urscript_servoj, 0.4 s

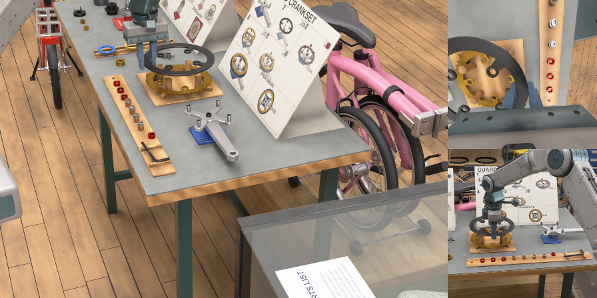R joints -13 43 14 80 -12 58 -53, 620 218 84, 0 0 -100, -99 13 0, 21. Torso joints 520. Base. Camera -69 -1473 985, 40 74 -54, 88 -47 1
servoj([-0.2221, 0.7572, 0.2436, 1.3930, -0.2025, 1.0146, -0.9287])
rq_move(206)
set_torso([0.520])
set_base([0.000, 0.000, 0.0000])

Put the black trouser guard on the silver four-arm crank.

servoj([-0.1181, 0.6582, 0.2514, 1.5026, -0.1892, 1.0024, -1.0166])
rq_move(255)
